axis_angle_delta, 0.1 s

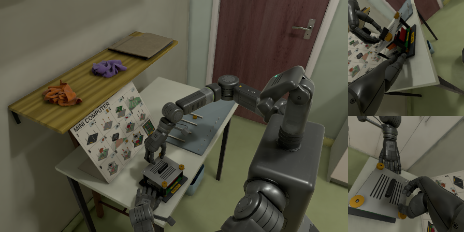R 490 3 102, 0 0 -100, 35 94 0, 29, tips 19 25 124, 24 68 125, 6 69 125, -10 40 66, -21 39 60. L 426 194 -10, 20 0 -98, -35 93 -7, 30, tips 55 -104 74, 27 -144 96, 4 -154 102, -18 -145 97, -40 -123 85. Base. Camera 43 653 990, 37 -67 -64, -87 -49 0

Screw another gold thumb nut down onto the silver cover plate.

right position: 1.5 -0.5 -0.1; rotation: 0.10 -0.97 0.21 0.2; gripper: 2.6; thumb: -0.5 0.3 0.0; index: 0.0 0.0 0.0; middle: 0.0 0.0 0.0; ring: 0.0 0.0 0.0; little: 0.0 0.0 0.0
left position: -0.4 0.5 -1.3; rotation: 0.88 0.48 -0.03 4.5; gripper: 1.5; index: 0.0 0.8 0.8; middle: 0.4 1.6 1.4; ring: 0.0 0.0 0.0; little: 0.0 0.1 0.0
base: 0.0 0.0 0.0
